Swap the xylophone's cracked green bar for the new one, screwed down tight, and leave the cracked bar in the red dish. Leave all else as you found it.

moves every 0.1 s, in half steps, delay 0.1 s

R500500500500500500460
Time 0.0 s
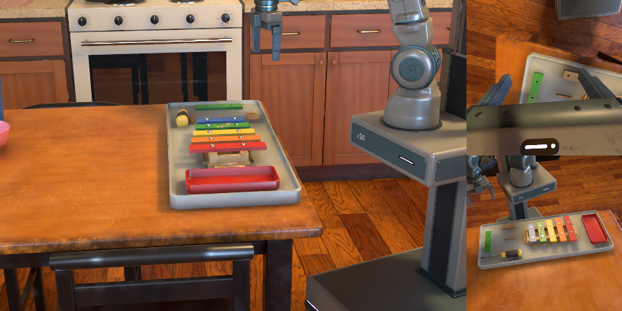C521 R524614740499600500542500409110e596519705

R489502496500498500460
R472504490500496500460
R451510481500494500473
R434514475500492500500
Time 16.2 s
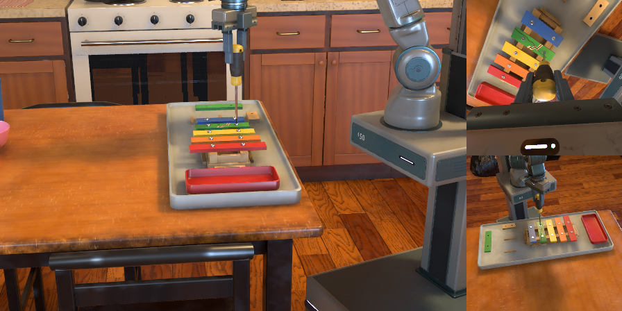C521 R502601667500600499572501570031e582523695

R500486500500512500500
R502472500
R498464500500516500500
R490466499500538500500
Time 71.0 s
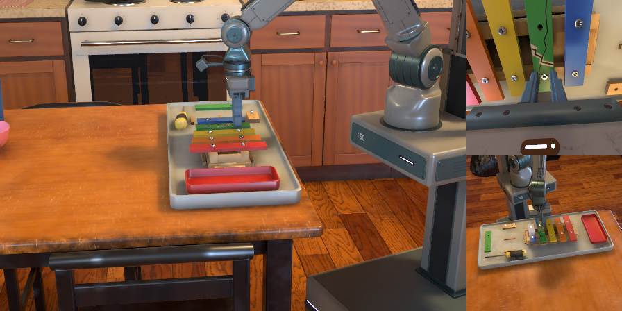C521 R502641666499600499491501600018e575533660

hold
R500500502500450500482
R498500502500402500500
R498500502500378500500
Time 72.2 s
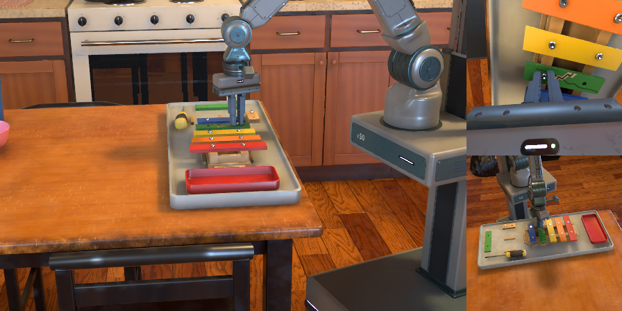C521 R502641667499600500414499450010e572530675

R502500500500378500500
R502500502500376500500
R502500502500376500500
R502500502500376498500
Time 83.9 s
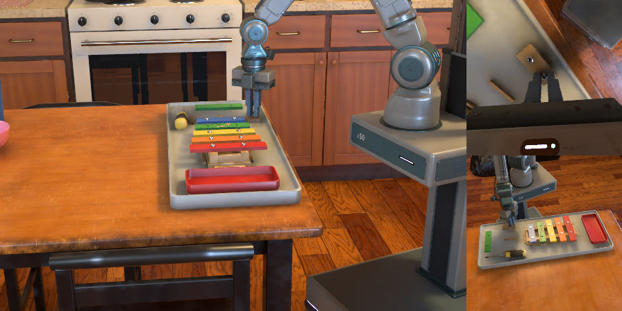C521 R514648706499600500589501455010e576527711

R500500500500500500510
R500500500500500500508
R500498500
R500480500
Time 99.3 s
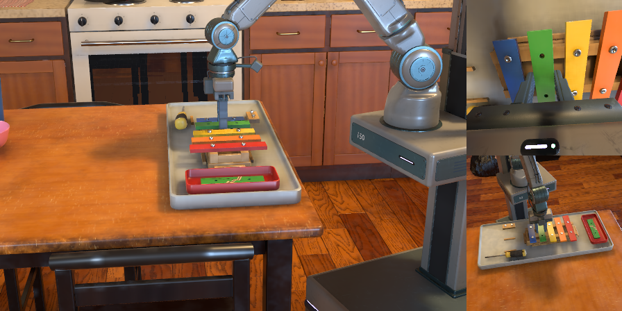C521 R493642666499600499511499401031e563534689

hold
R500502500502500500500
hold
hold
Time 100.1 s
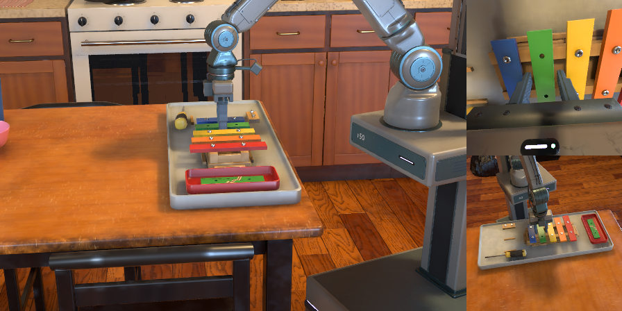C521 R493643666499600500511500401041e562535689

R502496500
R500478500
R503458504500496500477e518486514
R514452526500474500500
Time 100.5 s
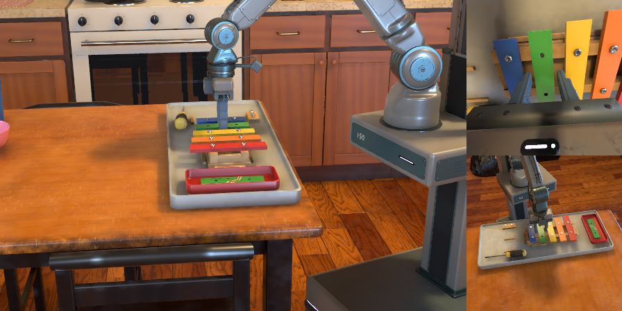C521 R493640666499600500511500401041e563534689

R528460554500448498500
R540476579500426500500
R548492594500412500500
R551500600500404500500
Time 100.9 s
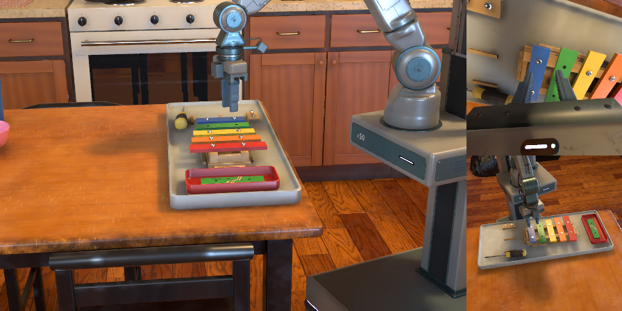C521 R498634676499600500542500409036e570529696

R551500600500402500500
R548502596502404500500
R545506588502406500500
R534522566502406500500
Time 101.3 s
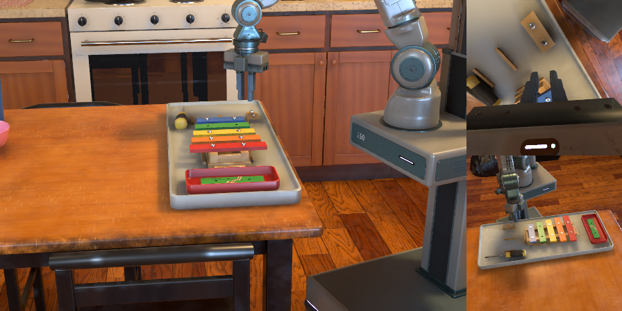C521 R510634699499600500593501464018e580525707

R520538542500410498500
R509546519500422498500
R503540506500440500500
R502524498500466502500
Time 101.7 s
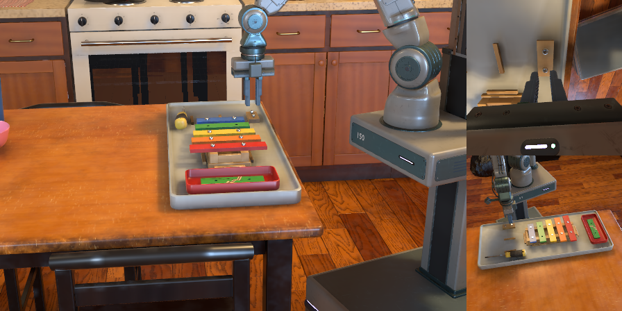C521 R513642707500600500597500523018e581526714

hold
hold
hold
R500510500
R500520500
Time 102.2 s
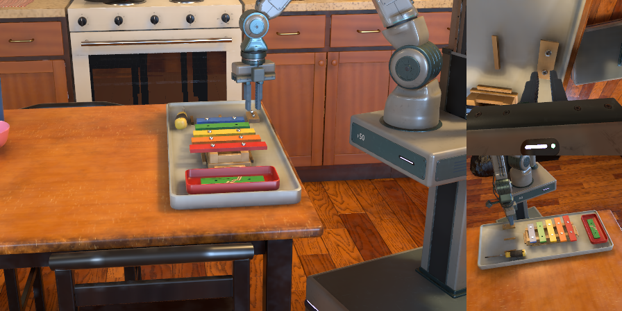C521 R514644706499600500595501533018e579527716

R502524500
R502520500
R500512498
R500506498500500500482
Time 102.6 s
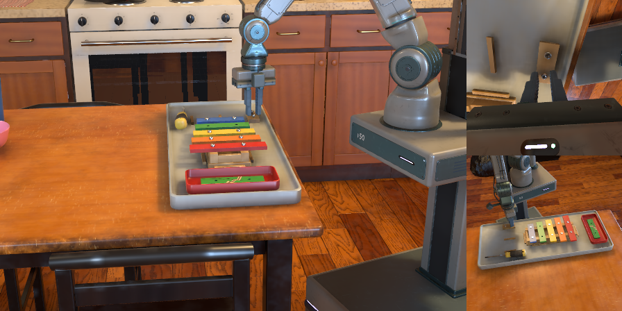C521 R514647707499600500595501532018e577528716

R500500500
hold
hold
R500498500
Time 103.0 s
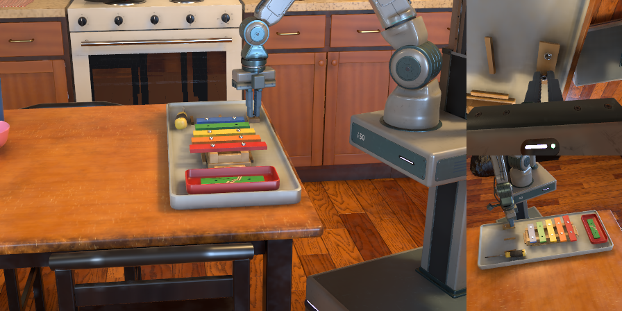C521 R514649706499600500595501532010e576529717

R500484500
R500468500
R500452500
R497444496500496500500
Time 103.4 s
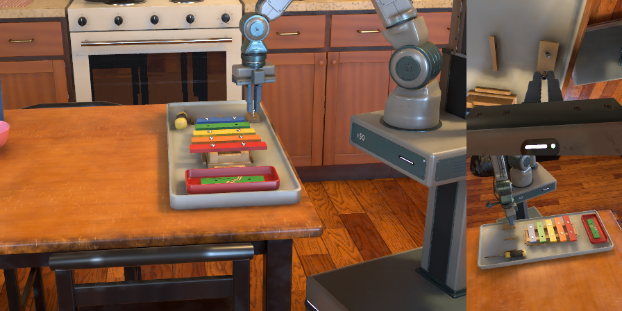C521 R514644706499600500595501532010e578527716

R485442478500474498500
R467448456500446498500
R452468436500422500500
R444488423500406500500e451528513
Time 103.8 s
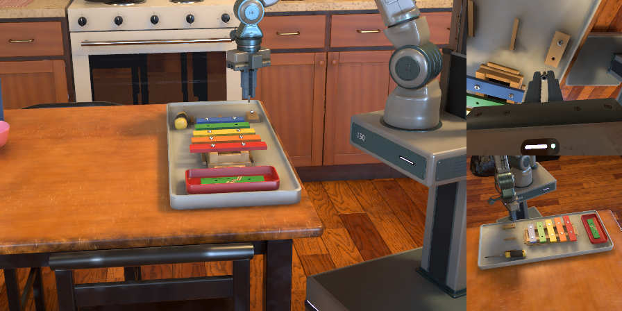C521 R509633700500600500583500556010e582525714

R439500416500398500500e436540516
R437502416500398502500e431544512
R439500414500398502500
R441500416500400500500
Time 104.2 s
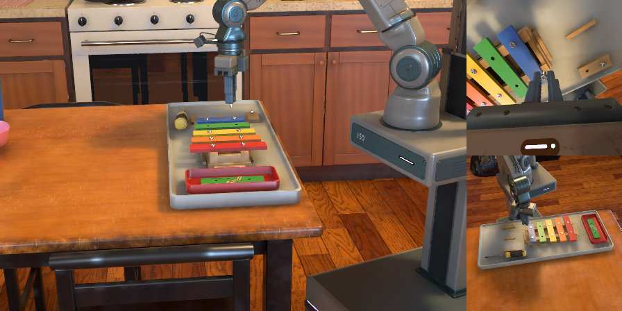C521 R498632685500600500534500594010e570532716

R444500423500406500500
R450502433498416500500
R465506453498440502500
R480512471500464502500
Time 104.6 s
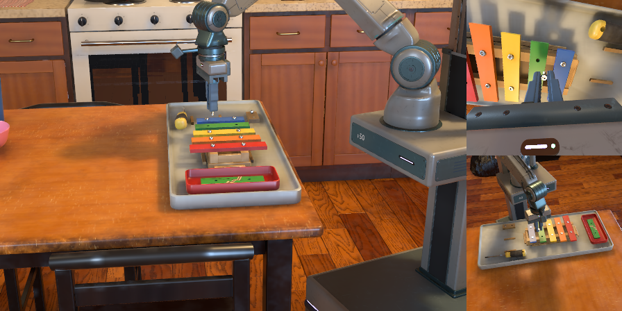C521 R487632669500600500467500594010e555543715

R492508487500484500500
R497504496500494500500
hold
hold
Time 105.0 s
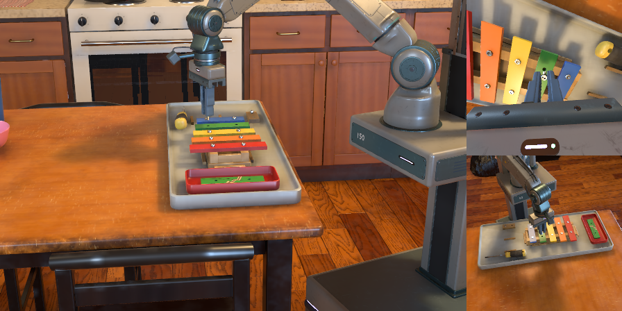C521 R484634665500600500451500587010e552547714

R502512500
R504524499
R502524500
R502516500
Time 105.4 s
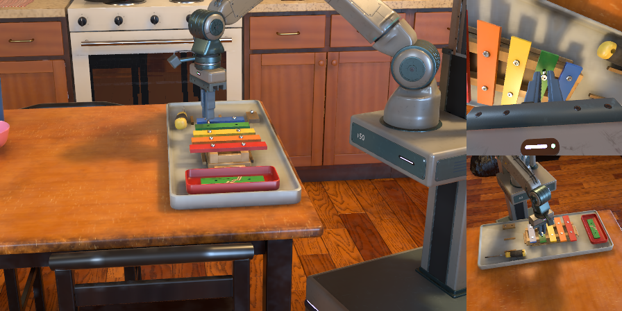C521 R484636665499600500451499587010e551547714

R500510498
R500510498
R500510500
R500508500
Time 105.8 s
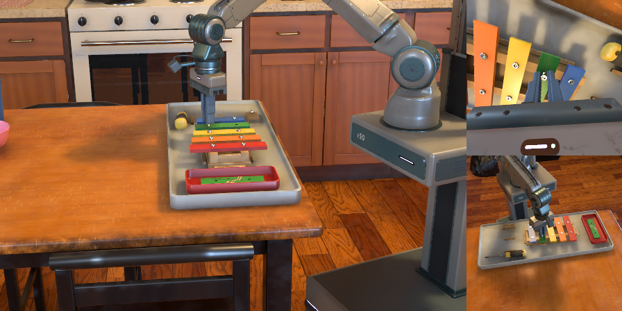C521 R484639665499600500451499587010e550548714

R500506500
R500506500
hold
hold
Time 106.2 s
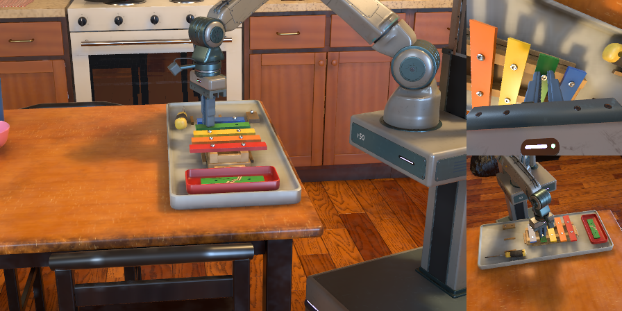C521 R484641665499600500451500587010e550549714

hold
R500500500500550500500
R500500500500600500500
R500500500500622500500
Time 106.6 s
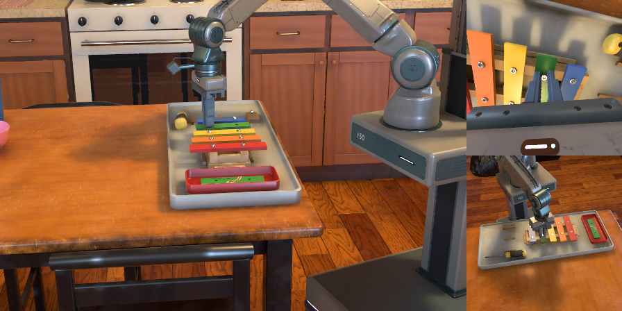C521 R484641665499600500473500596010e550548713

R500500500500622500500
R500500500500622500500
R500500500500624500500
R500500502500624500500
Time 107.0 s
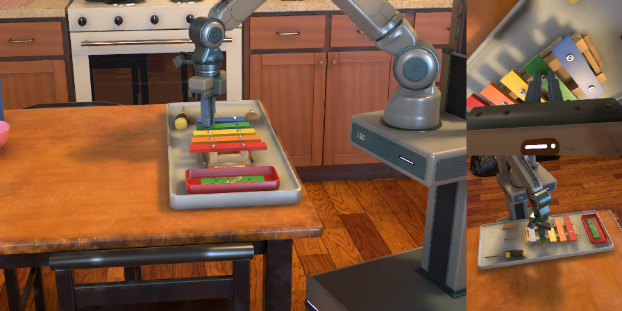C521 R484641665499600500557501582010e553544705

R500500502500624500500
R500500502500624500500e508490471
R500500502500624500500
R500500502500622500500
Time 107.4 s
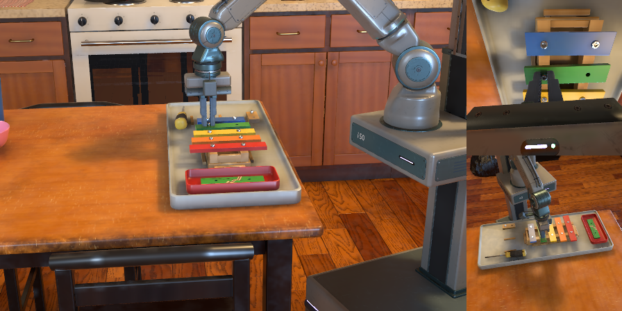C521 R484641665499600499598501518010e555541698

R500500502502622500500
R502500502500624500500
R502500500500624500500
R502500500500624498500
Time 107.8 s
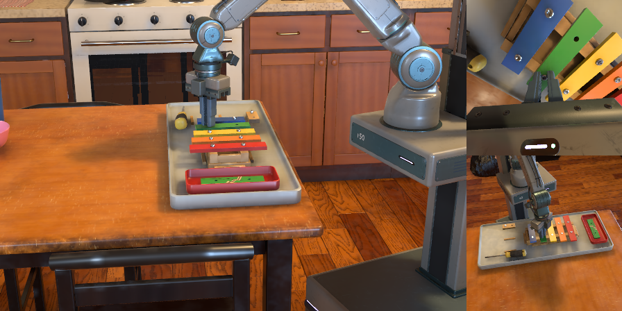C521 R484641665499600500576501435010e557539690

R500500500500624498500
R500500500500624500500
R500500500500622500500
R500500500500622500500
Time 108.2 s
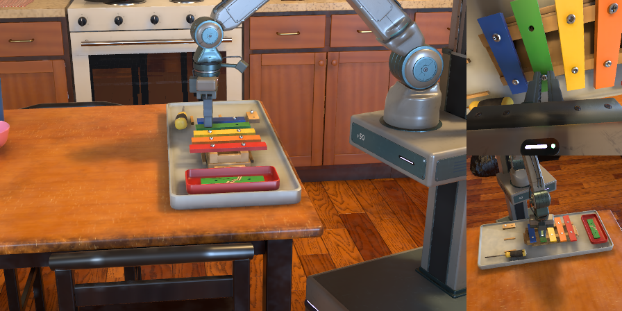C521 R484641665499600500486499401010e558538683

R500500500500624500500
R500500500500624500500
R500500500500624500500
R500500500500624500500e506504473
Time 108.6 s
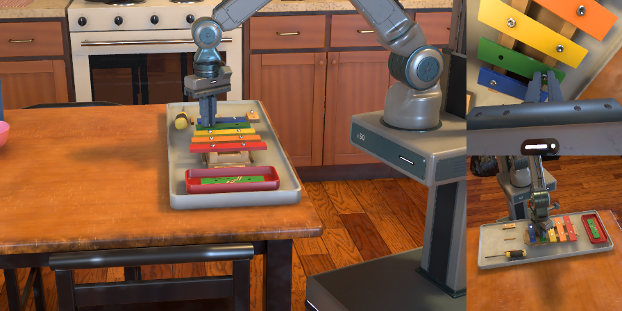C521 R484641665499600499420499440010e560539676

R500500500500624500500
R500500500500622500500
R500500500500622500500
R500500500500624500500
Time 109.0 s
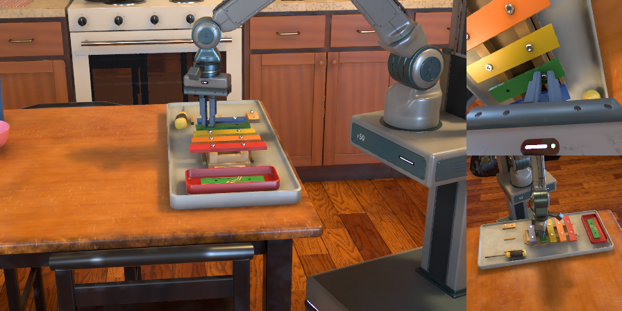C521 R484641665499600499403500524010e561540669

R500500500500624500500
R500500500502624500500
R500500500502616500500
R500500500500574500500
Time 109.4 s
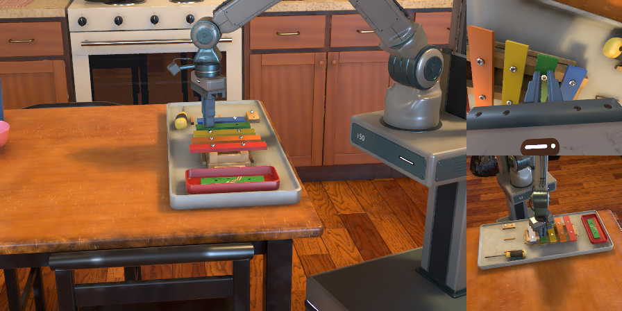C521 R484641665500600499468501595010e562542661

R500500500500528502500
hold
hold
R500500500500500500510
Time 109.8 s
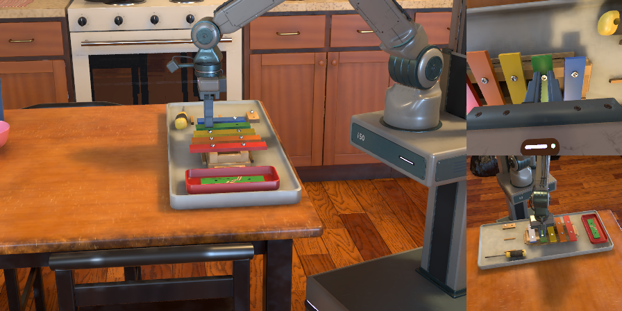C521 R484641665499600499489500599010e563543658

R500500500500500500508
hold
hold
R500498500
R500480500
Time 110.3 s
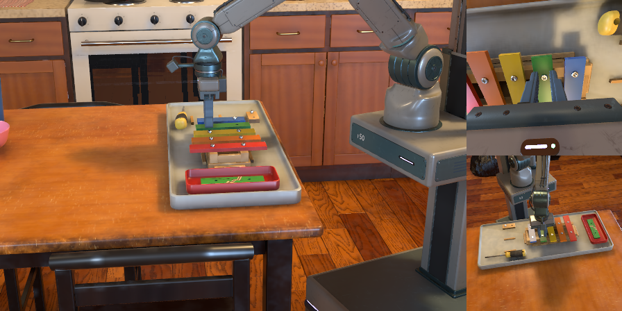C521 R484641665499600499489500599018e563543658

R503462504500494500500
R514460524500460500500
R527474547500422500500
R536488564500400498500
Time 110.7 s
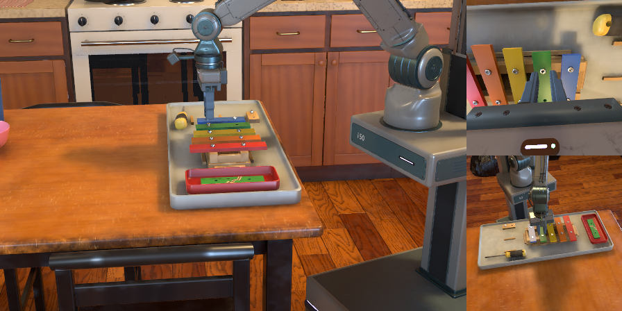C521 R485636665499600499485500599018e565540661

R536496565500392498500
R536500565500388500500
R538500567500386500500
R538498567500386500500
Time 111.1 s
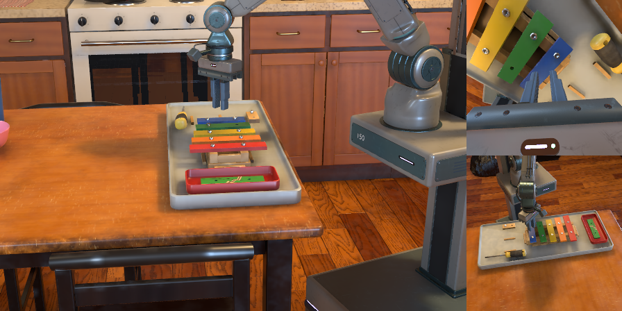C521 R492634678499600499423500564018e569532673

R538500567500388500500
R538500567500388500500
R538500567502386500500
R538500567502386500500
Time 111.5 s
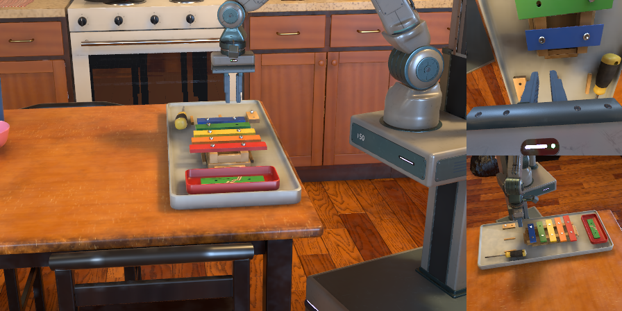C521 R501634694499600499402498479018e574527685

R538500565500388500500
R538502565500388498500
R533506562502388498500
R525522547500390500500
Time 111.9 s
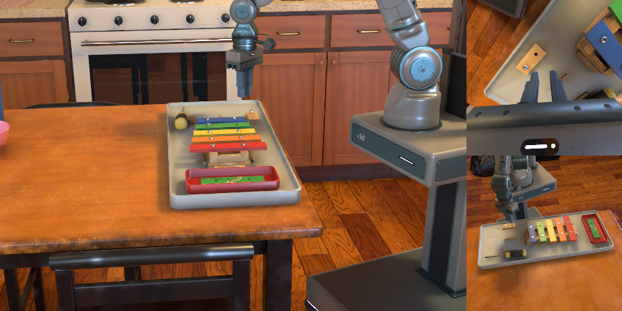C521 R509634708499600499448499414018e579524695

R517538532500396500500
R508544515500416500500
R503540504502440500500
R502524500500468500500
